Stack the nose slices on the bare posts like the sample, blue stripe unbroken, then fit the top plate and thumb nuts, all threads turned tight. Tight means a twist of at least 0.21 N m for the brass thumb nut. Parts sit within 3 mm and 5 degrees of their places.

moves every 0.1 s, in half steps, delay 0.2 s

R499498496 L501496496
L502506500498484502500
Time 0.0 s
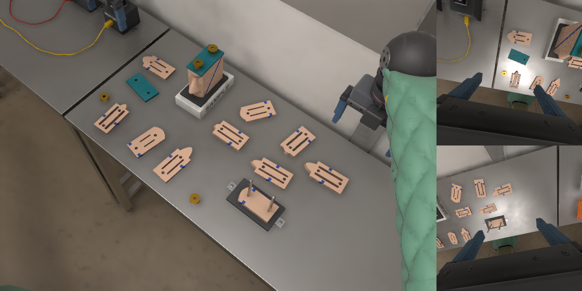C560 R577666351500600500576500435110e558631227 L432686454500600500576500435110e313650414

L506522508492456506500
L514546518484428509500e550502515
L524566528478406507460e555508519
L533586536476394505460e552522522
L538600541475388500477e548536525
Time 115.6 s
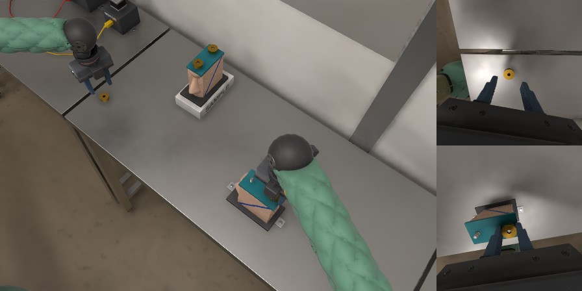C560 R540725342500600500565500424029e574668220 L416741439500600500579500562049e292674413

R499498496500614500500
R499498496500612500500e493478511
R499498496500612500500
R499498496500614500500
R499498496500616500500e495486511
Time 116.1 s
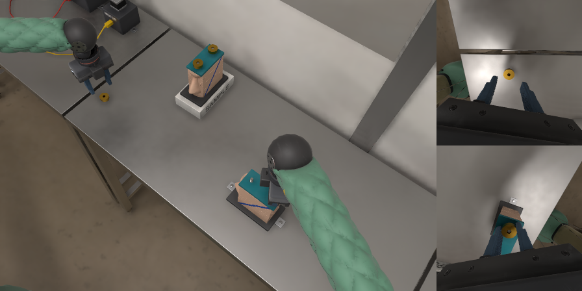C560 R540725342500600500469500405029e573663220 L416741439500600500579500562049e292674413

R499498496500614500500
R499498496500612500500e491476510
R499498494500612500500
R499498494500612500500e491478510
R499498494500614500500
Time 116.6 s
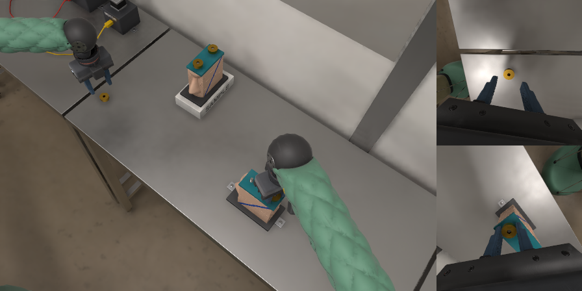C560 R540725342500600500402500478029e571658220 L416741439500600500579500562049e292674413

R499498496500614500500e491476512
R499498496500614500500
R497498495500614500500e491476514
R497498495500620500500
R497498495500620502500e487472513
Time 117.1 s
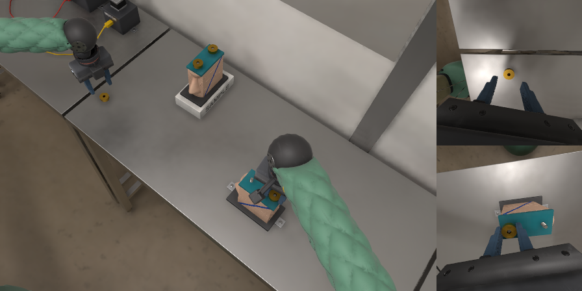C560 R541725342500600500430500572029e569651220 L416741439500600500579500562049e292674413

R497498495500618502500
R497498495500618500500
R497498495500618500500e486468517
R497498495500620500500
R497498495500616500511e481464518
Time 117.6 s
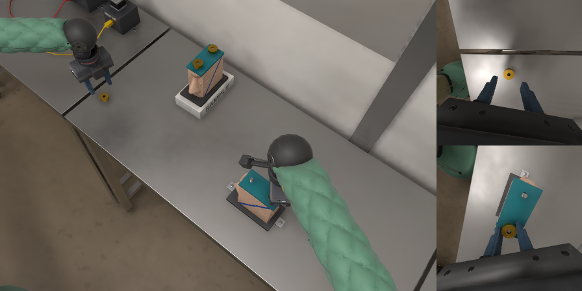C560 R541725342500600500529500596029e565643220 L416741439500600500579500562049e292674413

R499498496500580502500
R499498496500536502500
R501496496500508500500
hold
hold
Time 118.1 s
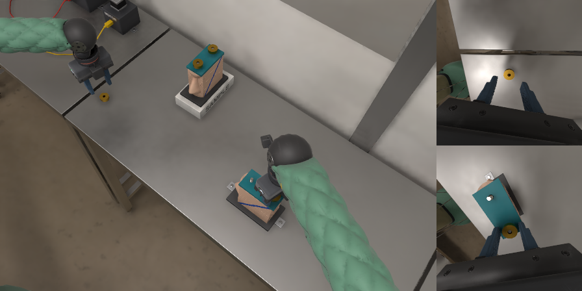C560 R540725342500600500583500556040e562637221 L415741439500600500579500562049e292674413

hold
R498498498500452500500
R498498498500404500500e518534510
R501500496500382500500
R503498497500382500500e519540508
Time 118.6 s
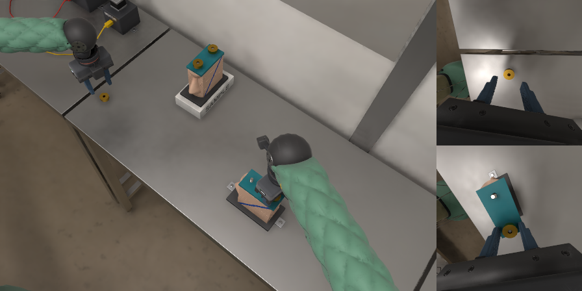C560 R540725342500600500561500579040e564640221 L416741439500600500579500562049e292674413

R500498498500380502500
R498496498500380500500e516536510
R498498498502378500500
R499498496502380500500e512530509
R501500496500382500500
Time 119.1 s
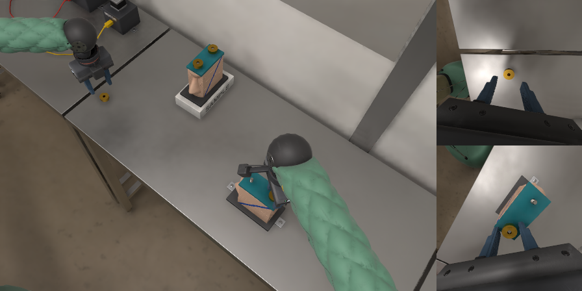C560 R540725342500600500460500592040e568649220 L416741439500600500579500562049e292674413

R500496498500382500500
R500498498500384500500e511532513
R500498498500386500500
R501498496500384500500e510526510
R501498496500388502500
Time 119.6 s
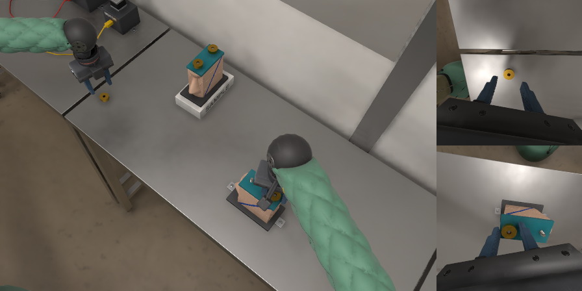C560 R540725342500600500401500511040e571657220 L416741439500600500579500562049e292674413

R498498498500386502500e508522512
R498500498500388500500
R500498498500386500500
R501498496500386500500e508526510
R501498496500386500500
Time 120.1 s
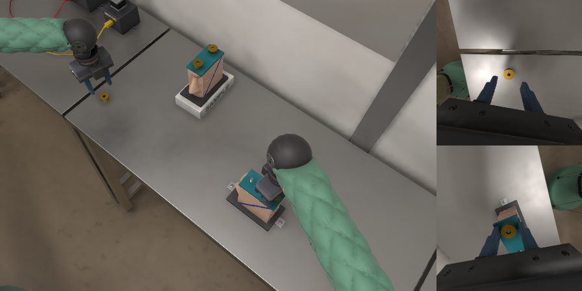C560 R540725342500600500438500422040e573663220 L416741439500600500579500562049e292674413

R498496498502384500500e506520510
R500498498500386502500
R501498496500386500500e506522512
R501500496500388500500
R500498498500388500500e506520512
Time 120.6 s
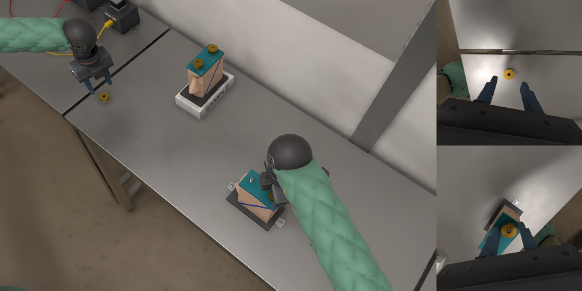C560 R540725342500600500535500406040e574668220 L416741439500600500579500562049e292674413

R500498498500384500500
R498496498500386500500e505520513
R499498496500386500500e504518511
R500496498500388500460
R500498498500422500500
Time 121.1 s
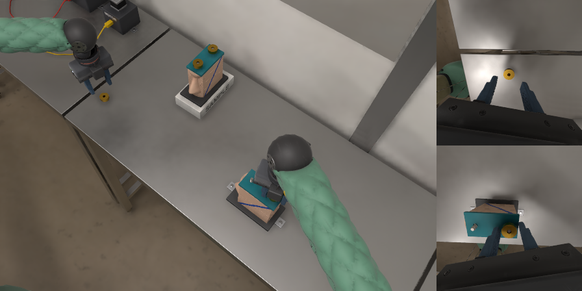C560 R540725342500600500598500480040e575672220 L416741439500600500579500562049e292674413

R500500498500466500500
hold
hold
hold
R499498496500546500500e498492510
R499498496500590500500
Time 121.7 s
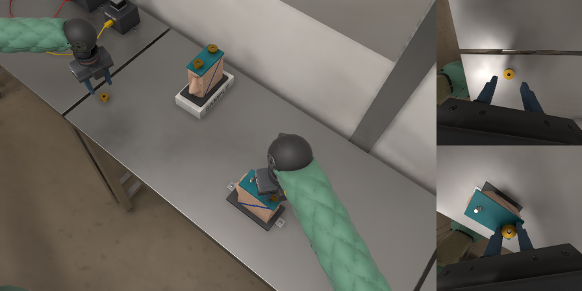C560 R540725342500600500599500515029e576674221 L416741439500600500579500562049e292674413

R499498496500614500500e496484507
R499498496500614500500
R498498498500616500500e496484509
R499498496500616500500
R499498496500616500500e496484509
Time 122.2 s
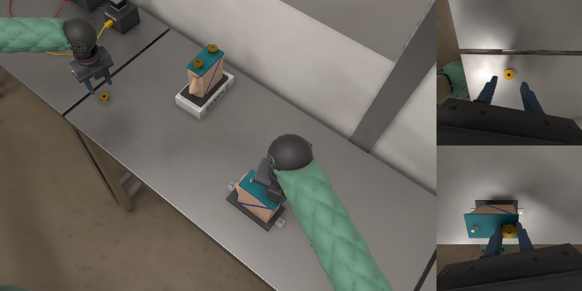C560 R540725342500600500579500438029e575670220 L416741439500600500579500562049e292674413

R499498496500614500500
R499498496500614500500e494480509
R499498496500616500500
R499498496500616500500
R499498496500614500500e496484509
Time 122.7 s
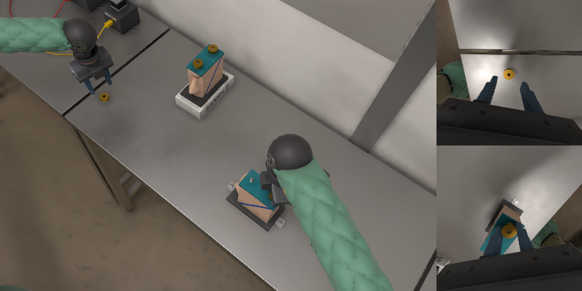C560 R540725342500600500488500401029e573665220 L416741439500600500579500562049e292674413

R499498496500612500500
R499498496500616500500e493480511
R499498496500614500500
R499498496500614500500e491478510
R499498496500614500500
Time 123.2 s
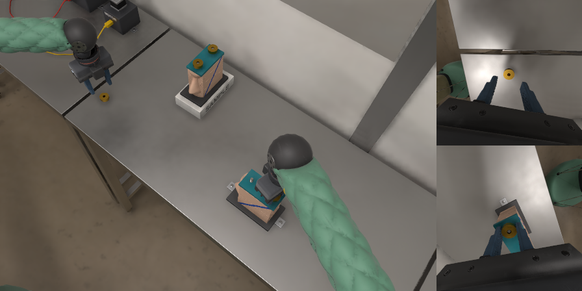C560 R540725342500600500409500459029e572660220 L416741439500600500579500562049e292674413

R499498496500614500500e491476512
R499498496500614500500
R499498496500614500500e491476512
R499498496500616500500
R499498496500620500500e489474514
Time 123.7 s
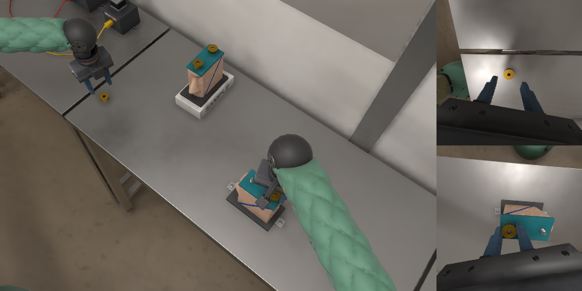C560 R541725342500600500417500556029e569653220 L416741439500600500579500562049e292674413

R497498495500618500500
R497498495500620500500e486470515
R497498495500620500500
R497498495500620500500e484468517
R497498495500620500500
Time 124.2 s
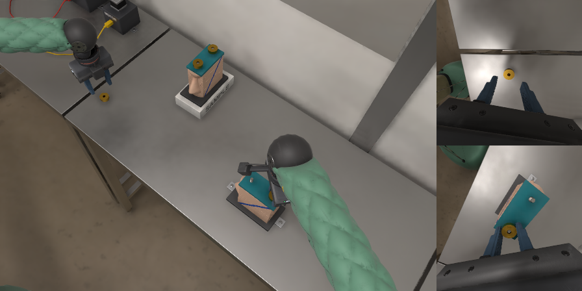C560 R541725342500600500508500600029e566645220 L416741439500600500579500562049e292674413

R499498496500618500511e481466518
R499498496500582500500
R498498498500536500500
hold
hold
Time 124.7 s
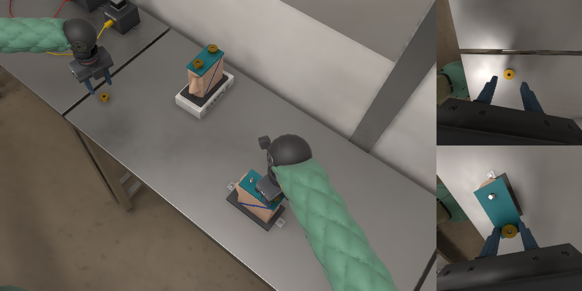C560 R540725342500600500582500557040e562638221 L415741439500600500579500562049e292674413

R501498496
hold
hold
hold
R500498498500454500500
R500498498500406500500e517532508
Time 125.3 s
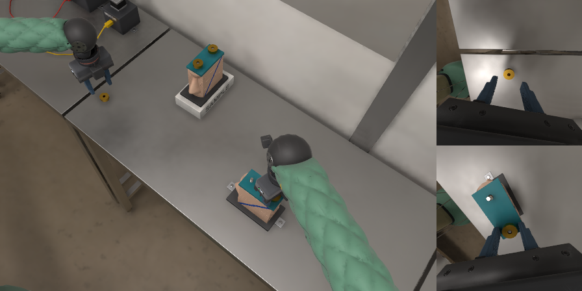C560 R540725342500600500583500556040e562638221 L416741439500600500579500562049e292674413

R501498496502382502500
R501498496500380500500e519538506
R501498496500378500500
R498496498500380500500e516534512
R500498498500380500500
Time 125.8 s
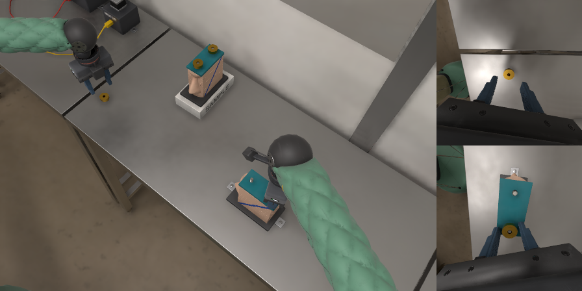C560 R540725342500600500513500599040e567646220 L416741439500600500579500562049e292674413

R500498498500380500500e514532509
R501500496500384500500
R499498496500384500500e512530509
R499498496500386502500
R500498498500388502500e510526510
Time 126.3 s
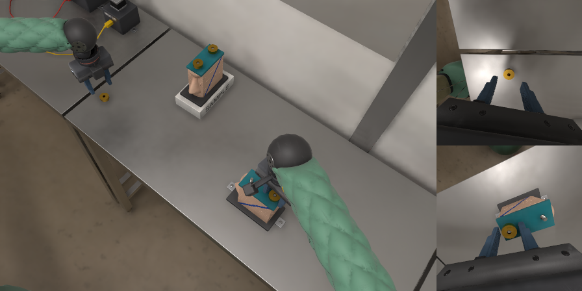C560 R540725342501600499419501559040e570654220 L416741439500600500579500562049e292674413

R500498498502388500500
R500498498502386500500e508526510
R499498496500386500500
R500496498500386500500e507524514
R500498498500386500500
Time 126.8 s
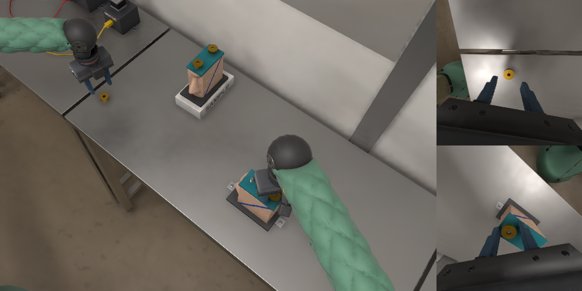C560 R540725342500600500407500462040e572660220 L416741439500600500579500562049e292674413

R500498498500388500500e508524512
R499500496500386500500
R501496496500386500500e506520512
R501498496500386500500
R500496498500388500500e505520513
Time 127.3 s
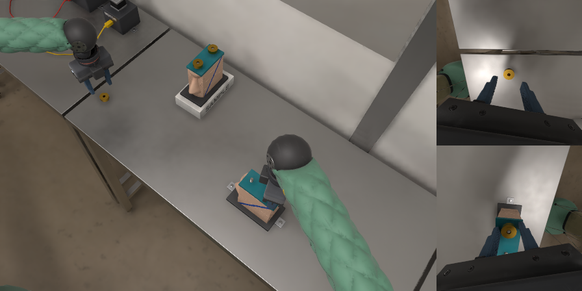C560 R540725342500600500485500401040e574666220 L416741439500600500579500562049e292674413

R498498498500386502500
R498498498500386500500e503516513
R501500496500386500500
R500498498500386500500
R500498498500388500500e505522513
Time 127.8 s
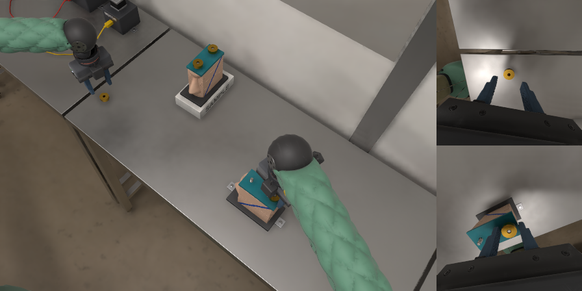C560 R540725342500600500576500435040e575670220 L416741439500600500579500562049e292674413

R500498498500392500460
R499498496500422500500
R499498496500464500500
hold
hold
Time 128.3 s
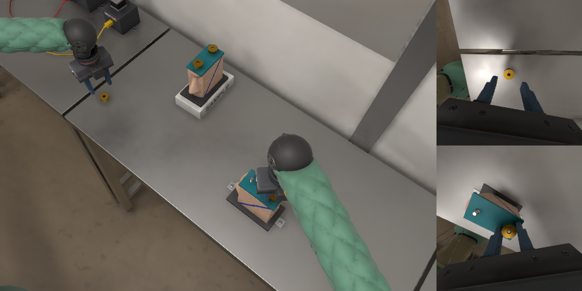C560 R540725342500600500599500514029e576674221 L416741439500600500579500562049e292674413

hold
R499498496500546500500e498492510
R499498496500592500500
R498498498500612500500e496484509
R498498498500616500500
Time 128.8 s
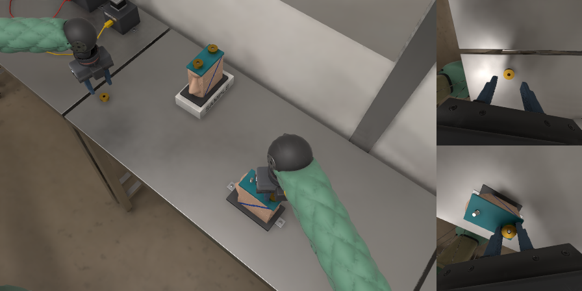C560 R540725342500600500599500485029e576673220 L416741439500600500579500562049e292674413

R499498496500614500500e496484509
R499498496500614500500
R499498496500614500500e496484509
R499498496500616500500
R499498496500614500500e494480509
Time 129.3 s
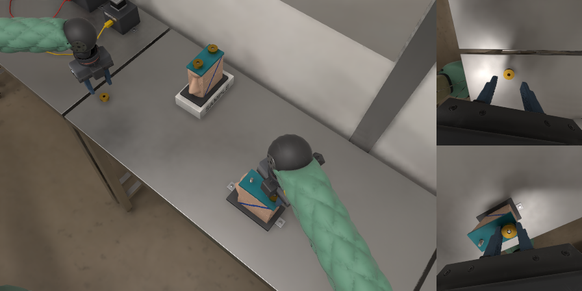C560 R540725342500600500539500408029e575668220 L416741439500600500579500562049e292674413

R499498496500616500500
R499498496500614500500
R499498496500616500500e495484511
R499498496500616500500
R499498496500616500500e493480511
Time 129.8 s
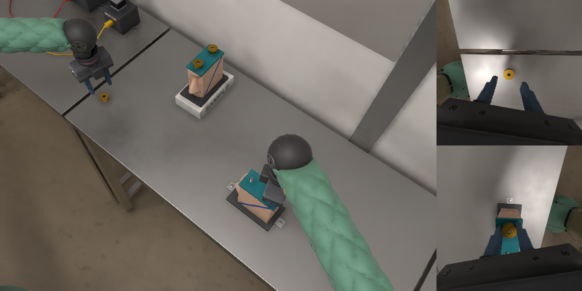C560 R540725342500600500443500418029e573663220 L416741439500600500579500562049e292674413

R499498496500618500500
R499498496500618500500e491478510
R499498496500618500500
R499498496500618500500e491476512
R499498496500622500500
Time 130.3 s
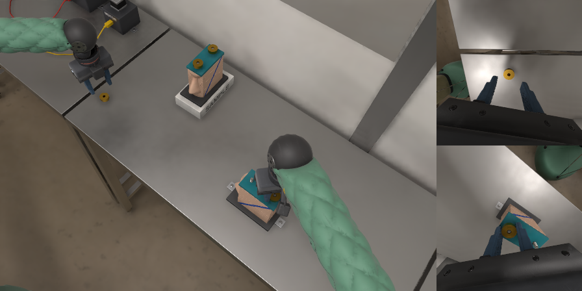C560 R540725342500600500400500507029e571658220 L416741439500600500579500562049e292674413

R499498496500622500500e489472514
R499498496500622500500
R499498496500622500500e489472514
R497498495500620500500
R497498495500620500500e486470515
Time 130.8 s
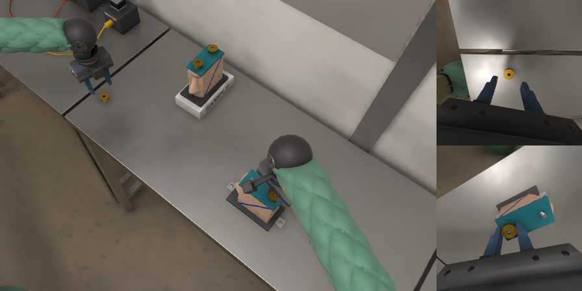C560 R541725342500600500458500591029e568650220 L416741439500600500579500562049e292674413

R499498496500622500500
R501498496500622500500e484468517
R501498494500604500500
R501498494500558500500
R501498494500520502500
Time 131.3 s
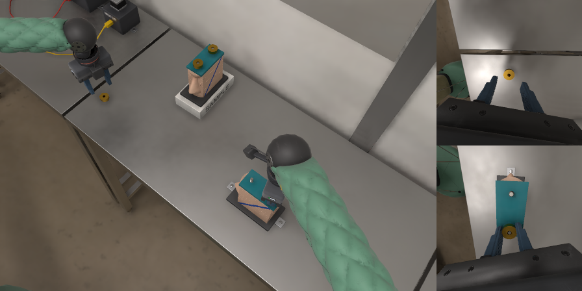C560 R540725342501600500556500583029e564642221 L416741439500600500579500562049e292674413

hold
hold
R499498494500502500500 L499518496
L499540496e514508509
L498556498e516510510
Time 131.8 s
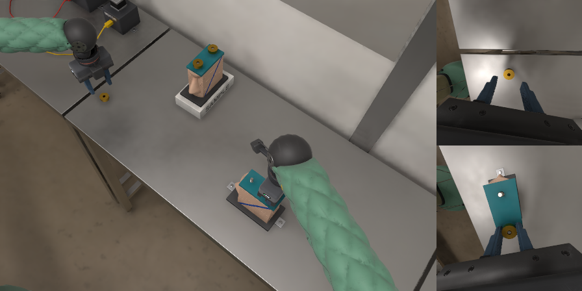C560 R540725342500600500562500578029e564642220 L416742439500600500579500562049e292674413

L500550498e516520512
L499540496e513532513
R501498494498502500521 L501524496e512524511
L500510498e510514509
L500500498e511506507
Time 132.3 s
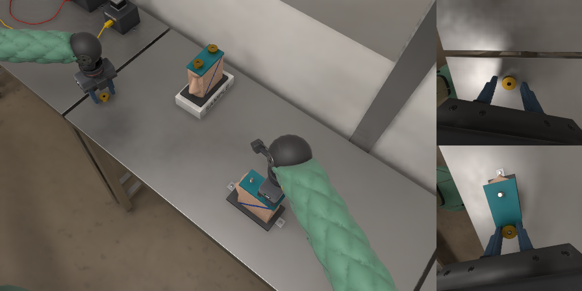C560 R540725342500600500563500578037e564642220 L416754439500600500579500562049e292679415

Le511502507
hold
hold
hold
hold
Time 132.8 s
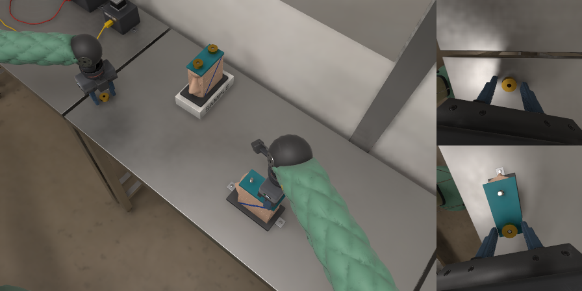C560 R540726342500600499563501578050e564641221 L416755439500600500579500562049e292681415

R498498498502500500460
R498498498502500500460
R501498496500500500460
hold
hold
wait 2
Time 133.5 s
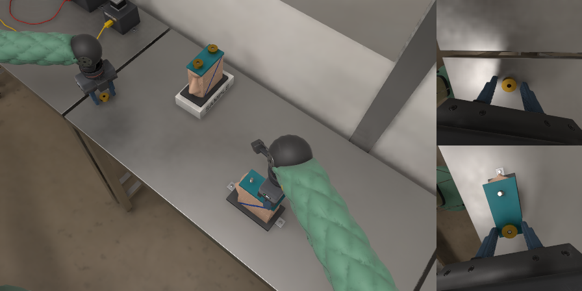C560 R540726342500600500563500578050e564641221 L416755439500600500579500562049e292681415

R498496498500500500463
hold
hold
R499496496500506500500
R499496496500534500500
R499498496500560500500
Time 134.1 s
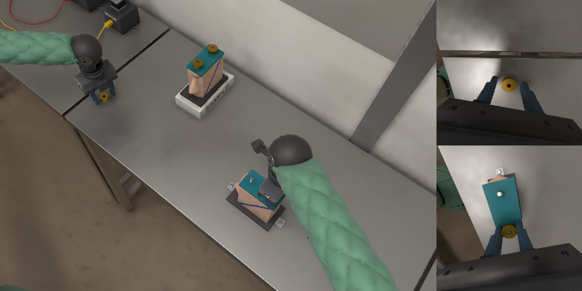C560 R541726342500600500563500577029e564641221 L416755439500600500579500562049e292681415

R499498496500550500500
hold
hold
hold
R499496496500502500511
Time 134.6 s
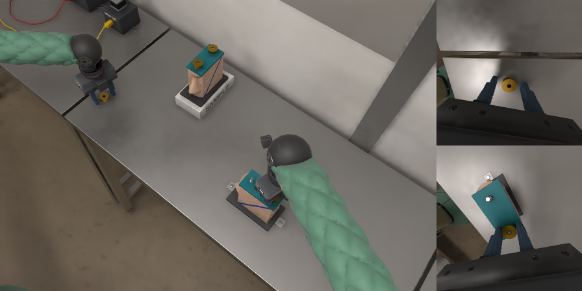C560 R540726342500600500583500556029e563639221 L416755439500600500579500562049e292680415

hold
hold
hold
R501498496
L500498498
R500500498500474500500e501508513
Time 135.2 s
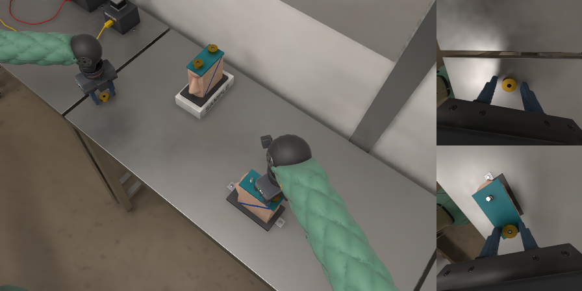C560 R540725342500600500583500555040e563639221 L416754439500600500579500562049e292680415

R500498498500430500500
R500496498500398500500
R501498496500386500500e519536508
R499498496500402502460
R498498498500444500500
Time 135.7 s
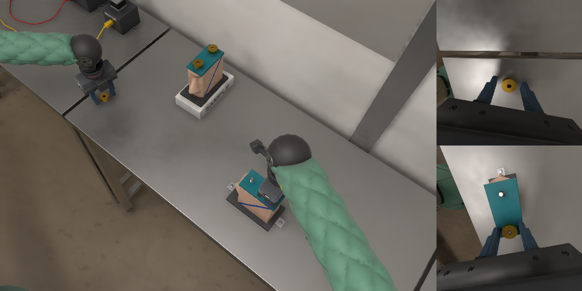C560 R540726342500600500534500594040e566644220 L416755439500600500579500562049e292681415

R500498498
hold
R499498496500510500500
R499498496502530500500
R499498496502540500500
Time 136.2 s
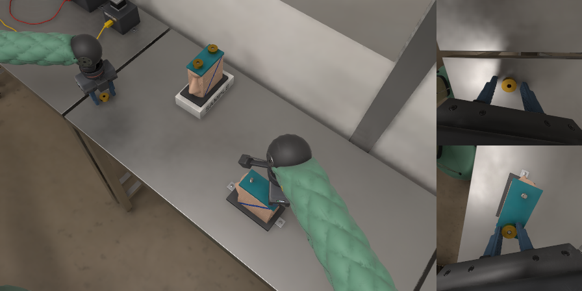C560 R540725342500600500510500599029e566646220 L416755439500600500579500562049e292681415

R501498496500528500500
hold
hold
R501498496500540500500e494488515
R501498494500572500500
